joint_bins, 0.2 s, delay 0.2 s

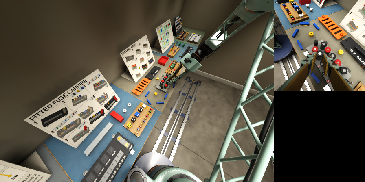R joints -14 45 98 32 63 -147, 664 323 924, -44 37 -82, 64 76 0, 24. Torso joints 92. Base. Camera 41 252 1513, 50 34 -80, 57 -82 0

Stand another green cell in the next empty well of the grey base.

127 129 128 127 126 129 22 128 128 128 128
